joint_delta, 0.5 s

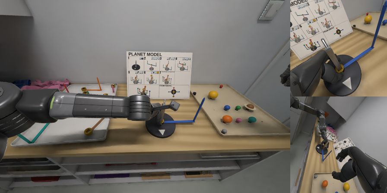R joints 16 103 31 73 146 -94 -54, 433 -467 1044, 16 27 -95, 47 82 31, 42, tips 15 18 124, 24 75 125, 6 75 125, -10 40 66, -21 39 60. L joints 119 14 -101 102 61 -55 95, 536 -126 792, -7 -35 -93, -97 25 -2, 24, tips 15 -28 124, 24 -66 125, 6 -68 124, -10 -43 56, -22 -42 51. Torso joints 101. Base. Head -6 20. Camera 244 -12 1174, 78 -9 -61, -9 -100 3

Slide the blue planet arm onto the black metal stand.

R500501500500500500500499t500500500i500500500m500500500r500500501l500500500 L500500501500503499499485t503475492i498514496m500510497r500501500l501501501 B500500500
